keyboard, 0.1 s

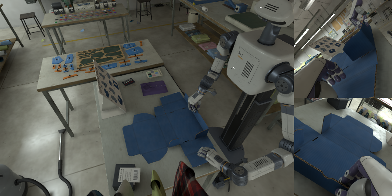R 305 933 788, 15 97 -16, -94 9 -34, 0, tips 16 36 122, 21 48 125, 3 48 124, -12 47 121, -28 49 109. L 315 985 476, -29 87 40, 52 50 -70, 55, tips 14 -11 124, 21 -80 125, 4 -81 125, -12 -81 122, -27 -83 109. Base. Camera 1799, -3 71 70, 100 4 0

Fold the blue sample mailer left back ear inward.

R> d1 f10 L> r1 w1 x3
